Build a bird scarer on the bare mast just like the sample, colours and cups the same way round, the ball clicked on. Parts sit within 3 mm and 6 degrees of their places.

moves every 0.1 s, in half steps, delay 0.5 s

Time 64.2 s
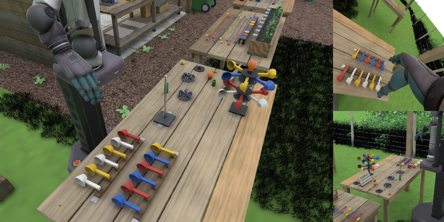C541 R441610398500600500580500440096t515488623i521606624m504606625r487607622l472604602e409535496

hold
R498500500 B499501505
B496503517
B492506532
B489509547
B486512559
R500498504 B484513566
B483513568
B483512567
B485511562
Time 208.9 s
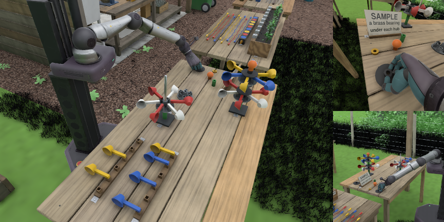C541 R566707598543589518539500408012t517526606i518563607m507544572r490540564l479539557e455622588

R464414408500524500500m500500497r500501498l500501498
R459416396500528500500
R455418392500528500500
R453420390500528500500m500501498r499501499l500501499
R453422388500528500500
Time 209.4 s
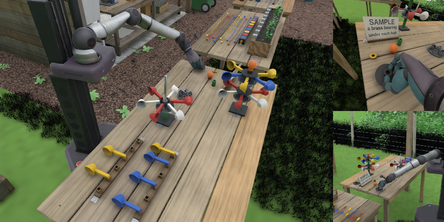C541 R565701596544588518538500407011t518528607i518563608m507544568r491540560l479539554e453615590

R451424388500528500500
R451426386500528500500r500501499l500501499
R451426388500528502500
R451426386500528500500
R449428385500528500500
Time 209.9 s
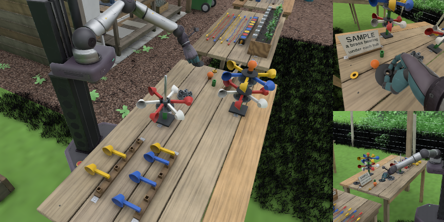C541 R557682574546588509520500402011t518528607i518563608m507544564r490541558l479540552e446598590

R447430385498528500500
R447432385498526500500
R447432385500526500500
R445432385500526500500
R444434383500526500500
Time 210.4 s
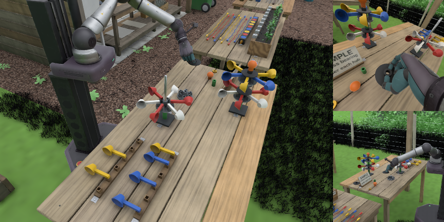C541 R548667551547588500500500400011t518528607i518563608m507545563r490542556l478542551e442583586

R441438385500526502500
R441440385500526500500
R442442383500526500500
R440444381500526500500
R438448381500526500500
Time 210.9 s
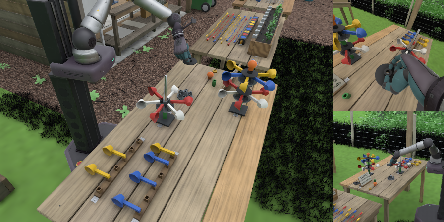C541 R537653527547588491482500402011t518528607i518563608m507545563r490542556l478542551e438572581

R436452381500526500500
R434458381498524500500
R432466379498524500500
R432480383500524500500
R435492389500524500500
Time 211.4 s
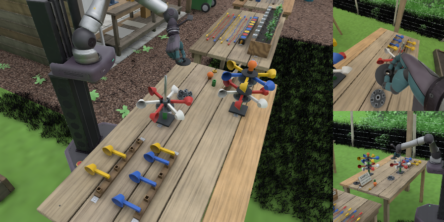C541 R526641503544588483464500407011t518528607i518563608m507545563r490542556l478542551e436564574

R446510413500520500500
R463520438500514500500
R478520467
hold
hold
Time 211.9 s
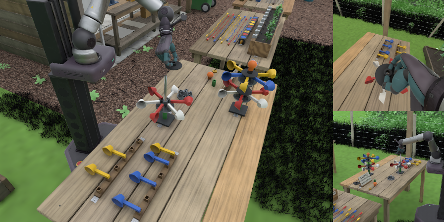C541 R512633478540588476448500414011t518528607i518563608m507545563r490542556l478542551e438558567

hold
hold
hold
R498502500496500502500
R496506500494502502500
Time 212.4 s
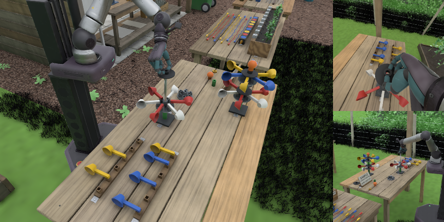C541 R505636466538588472441500420011t518528607i518563608m507545563r490542556l478542551e443559563

R496510502
R496516500
R496524498
R496536498
R498556498
R498576500e536530504
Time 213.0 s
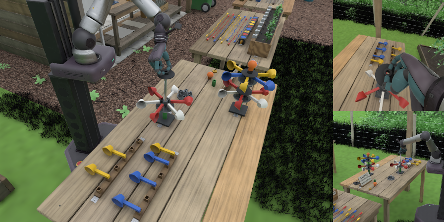C541 R505636466537588470440498420011t518528607i518563608m507545563r490542556l478542551e443560564

R498596498
R498608498
R496618498
R496616500
R496594500
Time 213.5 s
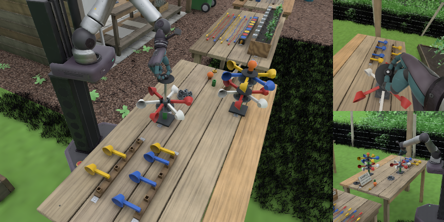C541 R505644466537588469440497420011t518528607i518563608m507545563r490542556l478542551e447563566

R496564500t499503498i501494498r500501500
R496536498t500501499i501498499
R498518498t500499500i500501500r500499500
Rt500496500i500503500r500499500
Rt499494500i499505499
